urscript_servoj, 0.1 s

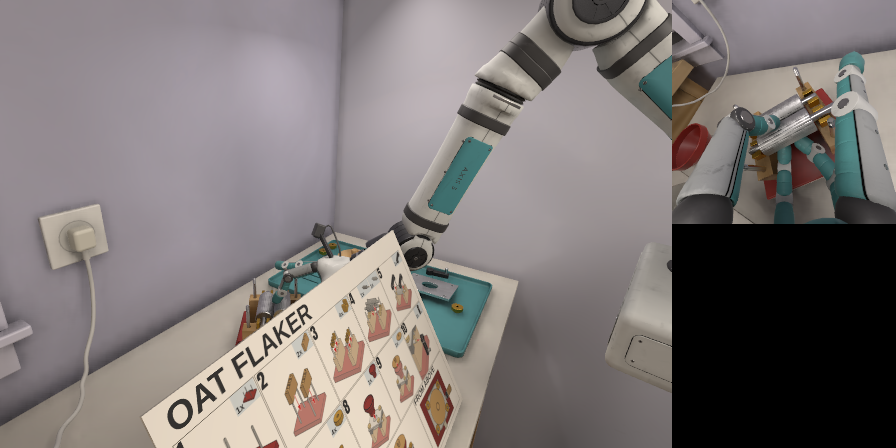R joints -26 42 117 155 39 3, 621 343 870, 62 59 -52, -28 -45 -85, 27, tips 0 -21 146, 95 -31 143, 11 19 145, -12 17 146, -89 -29 145. Torso joints 661. Base. Camera 166 722 1259, 62 -70 -36, -73 -68 4
servoj([-0.4477, 0.7304, 2.0381, 2.7092, 0.6773, 0.0447])
rq_move(212)
set_thumb([0.000, -0.021, 0.146])
set_index([0.095, -0.031, 0.143])
set_middle([0.011, 0.019, 0.145])
set_ring([-0.012, 0.017, 0.146])
set_little([-0.089, -0.029, 0.145])
set_torso([0.661])
set_base([0.000, 0.000, 0.0000])

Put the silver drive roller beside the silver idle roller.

servoj([-0.4485, 0.7404, 2.0346, 2.7149, 0.6843, 0.0382])
rq_move(237)
set_thumb([-0.002, 0.001, 0.132])
set_index([0.100, -0.032, 0.140])
set_middle([0.018, 0.005, 0.141])
set_ring([-0.013, -0.003, 0.137])
set_base([0.000, 0.000, -0.0002])
